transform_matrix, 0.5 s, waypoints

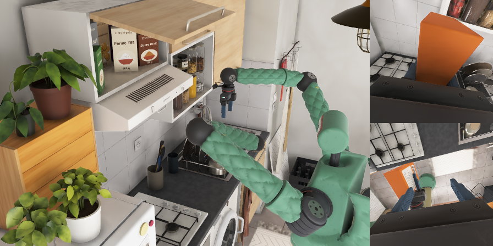R 697 -176 675, 0 0 -100, 17 -98 0, 92. L 676 -69 529, 95 17 -25, 18 -98 -1, 50. Camera -253 1513 1524, 53 -73 -43, -81 -59 0
right matrix: 0.985 0.174 -0.002 0.697 0.175 -0.985 0.003 -0.176 -0.002 -0.003 -1.000 0.675; gripper: 0.092
left matrix: 0.250 0.178 0.952 0.676 0.040 -0.984 0.173 -0.069 0.967 -0.005 -0.253 0.529; gripper: 0.050

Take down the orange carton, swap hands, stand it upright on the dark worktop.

right matrix: 0.985 0.173 0.008 0.681 0.173 -0.985 0.005 -0.085 0.009 -0.004 -1.000 0.660
left matrix: 0.248 0.178 0.952 0.675 0.039 -0.984 0.173 -0.068 0.968 -0.006 -0.251 0.529; gripper: 0.047
